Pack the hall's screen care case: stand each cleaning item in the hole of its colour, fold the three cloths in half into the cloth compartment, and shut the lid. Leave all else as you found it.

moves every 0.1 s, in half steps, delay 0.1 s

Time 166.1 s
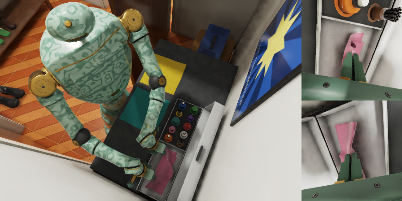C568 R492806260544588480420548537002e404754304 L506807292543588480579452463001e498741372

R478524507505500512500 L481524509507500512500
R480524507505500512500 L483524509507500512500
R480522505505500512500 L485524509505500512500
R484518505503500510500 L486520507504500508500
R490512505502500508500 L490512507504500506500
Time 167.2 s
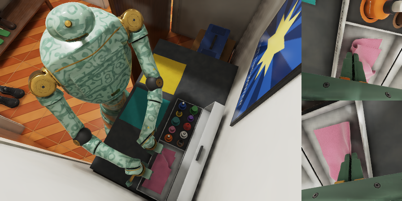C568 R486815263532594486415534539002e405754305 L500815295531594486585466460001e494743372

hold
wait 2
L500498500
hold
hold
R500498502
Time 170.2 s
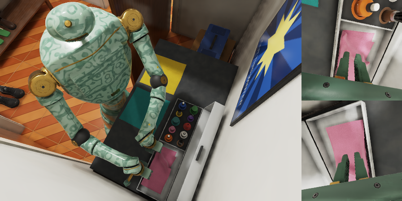C568 R485803263532594485415535539013e403754304 L499803295531594485584466457012e500741373

R523526489498500494497 L519520489498518500497
R523526491498500494500 L519520489498518500500
R523526491498500494500 L519520489500518500500
R521528491 L519522487500518500500
R518532493 L519532487
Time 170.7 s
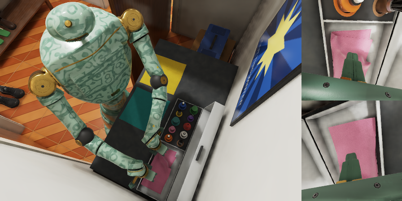C568 R492811260537592484417540539000e410751304 L505809292528594480576466444000e500740372

R514532495 L517538489
R508528496 L510536493
R502522500 L504532498
R498514502 L500522500
R498510502 L498512500
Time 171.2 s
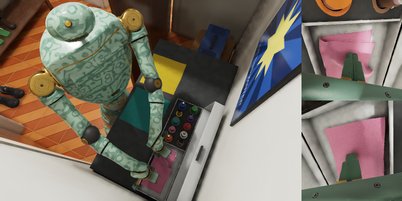C568 R495819258537591483417541539000e417746305 L509819289526594479573466441000e492739368

hold
L500500502
hold
hold
R500502500 L498502500
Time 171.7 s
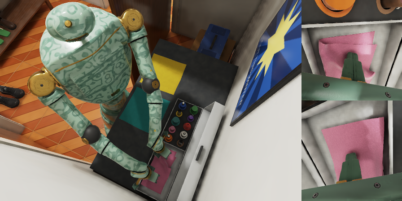C568 R495821258537591483417541539000e418746306 L509821289526594479573466441000e490739367

R500504500
L500502500
hold
hold
L500502504
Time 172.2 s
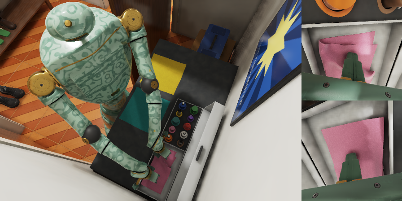C568 R495821258537591483417541539000e419746306 L509821289527594479573466441000e489739366

L502502506
L502500508
L503502510
L503502512
L503502512
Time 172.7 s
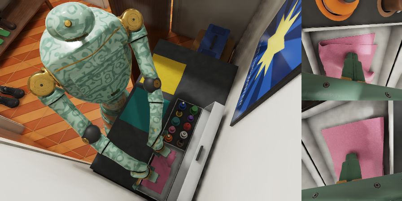C568 R495821258537591483417541539000e419746306 L509821291527594479573466441000e492740369

L505502512500500500500
L505502512
L505502512
L502502508
hold
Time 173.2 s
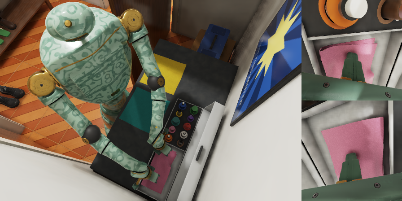C568 R495821258537591483417541539000e419746306 L510821293527594478573466441000e497742373

hold
hold
L502502506
R498502500 L502500508
R498492500 L502490506
R498480500 L500478504
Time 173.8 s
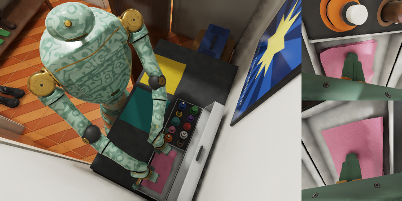C568 R495821258537591483417541539000e419746306 L510821294527594478573466441000e498743374

R496462504 L496462504
R492454506 L492454504e529490510
R492470504 L494468502500498500500
R496490502
hold
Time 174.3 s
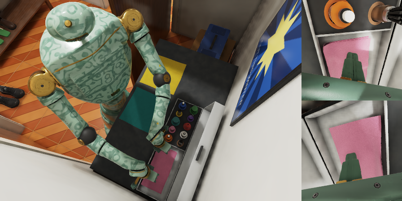C568 R494812259537591483417541539000e412750305 L509812295527594478573465441000e504742376

hold
R477472517502500508540 L479474511502486502540
R456446537505500514540 L457452525502474506540
R447444549507500516537 L450448535504470506536
R452458559507500516500 L455458545506470506500
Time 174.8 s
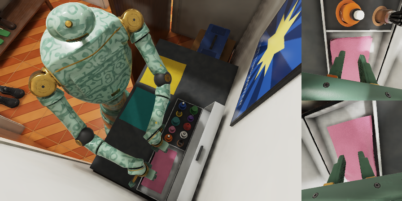C568 R489807263532593485415536539040e407753305 L505807298527595482580468449040e505742377

R462476572507500514500 L462474562506482508500
R471492588507500512500 L469488582505494510500
R476500596505500510500 L474496594505498510500e540522562
R476500598505500510500 L474502598507500510500
R476502596507500510500 L474504600507500510500
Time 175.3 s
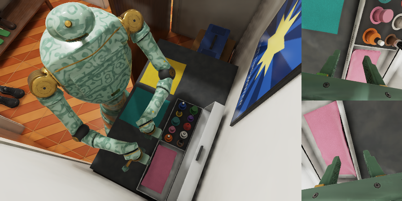C568 R479801284522597489412524541050e399762313 L495801316522597489588475460050e512747389

R478504596507498510500 L476504598507500510500
R478502594505498510500 L478504596506500508500
R479502587505500510500 L478502592506500508500
R481502577504500508500 L479502579506500508500
R484502563502500508500 L482502565506500508500
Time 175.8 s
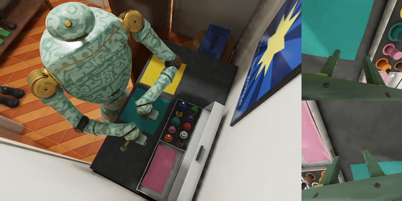C568 R473801309514599494410516541050e397769326 L488801342514599492590484458050e520751407

R492500537 L490502539
R499500512502500502500 L497500514
hold
hold
L500500500
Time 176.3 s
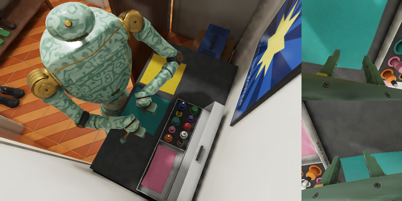C568 R471802317511599495410512542050e397770331 L486802351511599495590488458050e522751412

hold
hold
L502500500
hold
L500500500
